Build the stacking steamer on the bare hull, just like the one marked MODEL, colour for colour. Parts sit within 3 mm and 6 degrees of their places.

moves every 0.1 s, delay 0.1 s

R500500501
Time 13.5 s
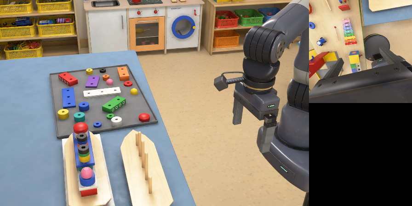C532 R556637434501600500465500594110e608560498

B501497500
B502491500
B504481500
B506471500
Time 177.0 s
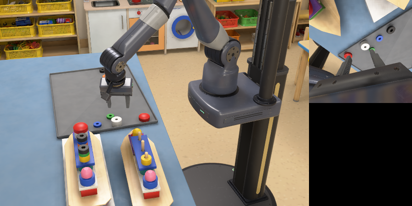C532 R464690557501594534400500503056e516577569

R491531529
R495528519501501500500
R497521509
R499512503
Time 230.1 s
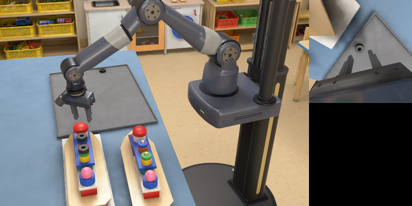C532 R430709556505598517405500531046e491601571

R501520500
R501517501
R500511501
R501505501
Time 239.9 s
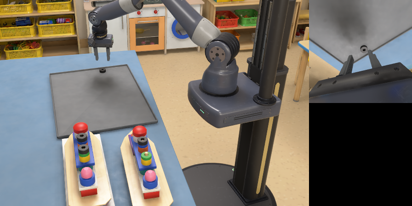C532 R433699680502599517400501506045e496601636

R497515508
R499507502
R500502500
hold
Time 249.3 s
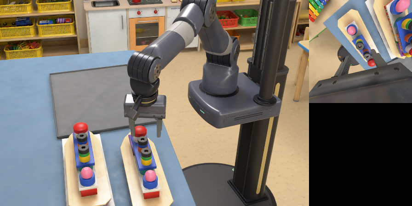C532 R493657472501599517400500505076e532590537

R500485499500500500534
hold
hold
hold
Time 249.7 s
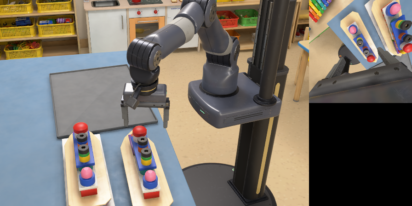C532 R493653471501599517400500505108e532590536

R500499501
hold
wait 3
R500499503
R500499504
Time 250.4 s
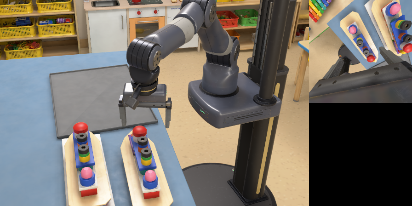C532 R493653471501599517400500505110e532590536

hold
hold
hold
R501499501
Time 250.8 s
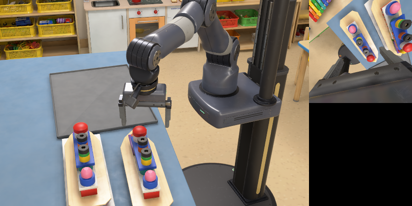C532 R492653472501599517400500505110e532590537

hold
hold
hold
hold
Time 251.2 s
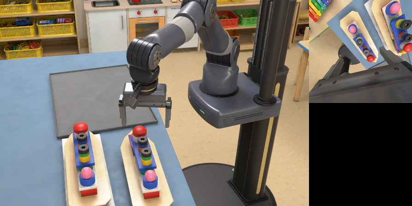C532 R493653472501599517400500505110e532590537

hold
hold
hold
hold
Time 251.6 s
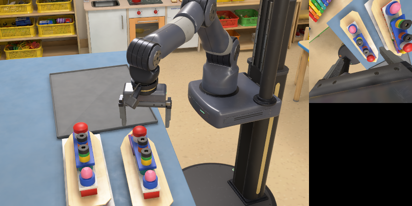C532 R493653472501599517400500505110e532590537

done
